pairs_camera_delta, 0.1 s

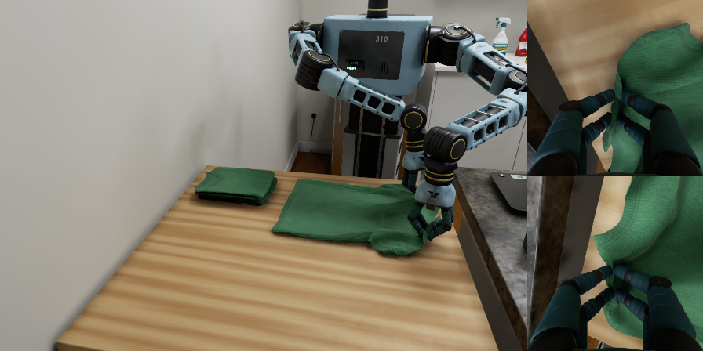R 447 52 1144, 22 93 28, -97 23 0, 0, tips 18 -10 129, 19 6 128, -19 7 128, -19 -9 129. L 394 133 976, 1 91 42, -88 -19 44, 0, tips 18 9 128, 19 -6 128, -19 -8 129, -19 7 128. Base. Camera 1425, -2 -90 -43

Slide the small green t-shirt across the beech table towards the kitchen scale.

R: position x=+4 y=+6 z=+1 rotation rx=-0.5 ry=+0.1 rz=-0.3 thumb thumb_x=+1 thumb_y=+15 thumb_z=-7 index index_x=+0 index_y=-20 index_z=-11 middle middle_x=+0 middle_y=-21 middle_z=-12 ring ring_x=+0 ring_y=+23 ring_z=-13 | L: position x=+4 y=+5 z=+2 rotation rx=+0.1 ry=+0.1 rz=-0.4 thumb thumb_x=+0 thumb_y=-13 thumb_z=-6 index index_x=+0 index_y=+20 index_z=-11 middle middle_x=+0 middle_y=+21 middle_z=-12 ring ring_x=+0 ring_y=-21 ring_z=-12 | base forward=+0 left=+0 turn_left=+0.0
